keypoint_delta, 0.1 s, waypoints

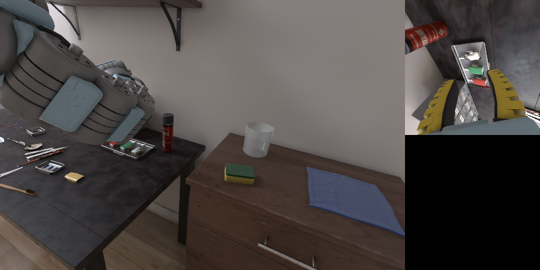R -289 344 749, -1 87 50, -37 46 -81, 55. Base. Camera 514, 3 42 91, 100 -8 0

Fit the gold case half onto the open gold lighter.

R469517466505501497509499505 B501500500
